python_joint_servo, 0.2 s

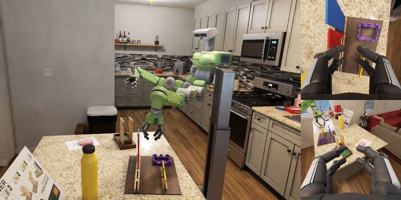R joints 8 22 66 24 106 -115 61, 657 -42 1277, 21 90 -38, 97 -22 -1, 27, tips 18 -22 147, 18 21 146, -18 21 147, -18 -21 147. L joints 59 52 29 26 73 -148 16, 428 668 1129, 12 -20 -97, -98 -18 -8, 27, tips 19 22 147, 18 -21 147, -18 -21 147, -18 22 147. Torso joints 827. Base. Camera 389 1831 1620, 4 -97 -24, -100 -6 4
right.servo_j([0.140, 0.384, 1.160, 0.423, 1.854, -2.015, 1.071])
right.gripper.move(0.027)
right.move_thumb(0.018, -0.022, 0.147)
right.move_index(0.018, 0.021, 0.146)
right.move_middle(-0.018, 0.021, 0.147)
right.move_ring(-0.018, -0.021, 0.147)
left.servo_j([1.024, 0.907, 0.508, 0.458, 1.281, -2.590, 0.282])
left.gripper.move(0.027)
left.move_thumb(0.019, 0.022, 0.147)
left.move_index(0.018, -0.021, 0.147)
left.move_middle(-0.018, -0.021, 0.147)
left.move_ring(-0.018, 0.022, 0.147)
torso.move(0.827)
base.move(0.000, 0.000, 0.000)

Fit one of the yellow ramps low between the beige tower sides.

right.gripper.move(0.028)
right.move_index(0.018, 0.022, 0.146)
right.move_middle(-0.018, 0.022, 0.146)
right.move_ring(-0.018, -0.021, 0.146)
left.servo_j([1.050, 0.809, 0.436, 0.634, 1.121, -2.517, 0.119])
left.move_index(0.018, -0.021, 0.146)
left.move_middle(-0.018, -0.022, 0.147)
left.move_ring(-0.018, 0.021, 0.147)
